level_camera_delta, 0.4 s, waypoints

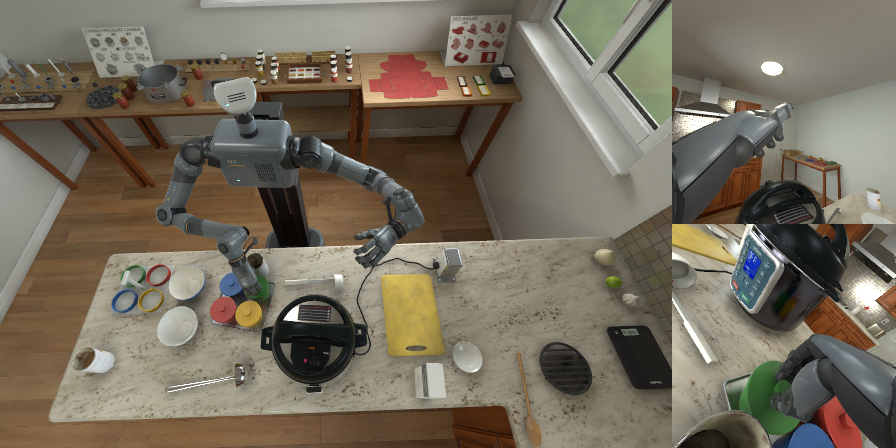R -342 1179 415, 3 100 -5, 45 -6 -89, 16, tips 17 26 123, 24 57 123, 6 60 123, -13 56 121. L 44 828 397, -87 41 -28, 8 67 74, 0, tips 67 -95 80, 27 -81 105, 6 -85 111, -16 -79 106. Base. Camera 1272, -1 86 51, 100 1 0

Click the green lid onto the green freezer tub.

R499521501506500504486t502520494i499494499m500496499r500500500 L501502495500500500500i500500499m500500499r500501500 B500500500
